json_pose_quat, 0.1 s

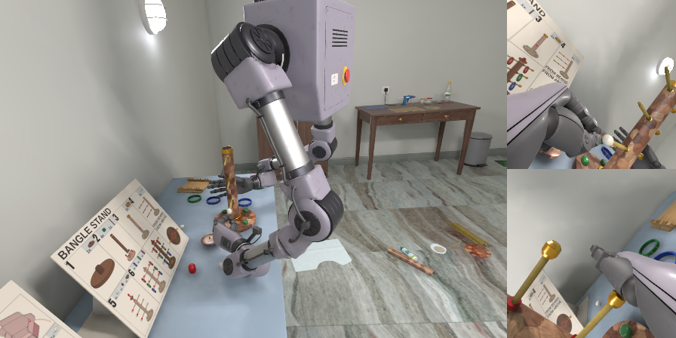R 405 -110 877, -6 100 0, 100 6 0, 28, tips 55 104 74, 30 141 101, 5 154 102, -20 144 98, -44 123 85. L 267 62 870, 50 -86 -5, -84 -47 -29, 0, tips 15 -40 124, 21 -51 126, 5 -53 124, -11 -41 63, -27 -38 58. Base. Camera -292 719 1380, 51 -78 -36, -85 -53 -7
{"right": {"position": [0.405, -0.110, 0.877], "rotation": [0.516, -0.484, -0.516, -0.484], "gripper": 0.028, "thumb": [0.055, 0.104, 0.074], "index": [0.030, 0.141, 0.101], "middle": [0.005, 0.154, 0.102], "ring": [-0.020, 0.144, 0.098], "little": [-0.044, 0.123, 0.085]}, "left": {"position": [0.267, 0.062, 0.870], "rotation": [0.254, 0.568, -0.449, 0.642], "gripper": 0.000, "thumb": [0.015, -0.040, 0.124], "index": [0.021, -0.051, 0.126], "middle": [0.005, -0.053, 0.124], "ring": [-0.011, -0.041, 0.063], "little": [-0.027, -0.038, 0.058]}, "base": [0.000, 0.000, 0.000]}

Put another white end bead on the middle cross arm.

{"right": {"position": [0.407, -0.113, 0.877], "gripper": 0.029, "index": [0.030, 0.144, 0.096], "middle": [0.005, 0.153, 0.102], "little": [-0.044, 0.124, 0.084]}, "left": {"position": [0.261, 0.074, 0.867], "rotation": [0.239, 0.558, -0.510, 0.610], "gripper": 0.017, "thumb": [0.015, -0.029, 0.124], "index": [0.022, -0.063, 0.125], "middle": [0.005, -0.065, 0.125], "ring": [-0.011, -0.040, 0.066], "little": [-0.027, -0.037, 0.059]}}
